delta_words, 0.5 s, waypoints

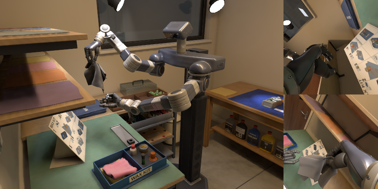R -322 245 1259, -12 98 -18, -56 -22 -80, 0, tips 16 36 125, 25 50 126, 3 47 125, -10 43 56, -22 42 51. L -261 481 1139, -99 3 -13, 13 13 -98, 34, tips 15 -22 124, 23 -71 125, 6 -71 126, -10 -40 66, -22 -39 60. Base. Camera 1576, -1 35 94, 100 3 0

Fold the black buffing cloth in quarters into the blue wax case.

R right 0 tipaway 0t501525490i495487494m501491493r499500501l500500500 L right 2 down 5 away 4 tipaway 28 ccw 1 tipright 15 open 1t500500500i500500501m500500499r500500500l500500500 B500500500
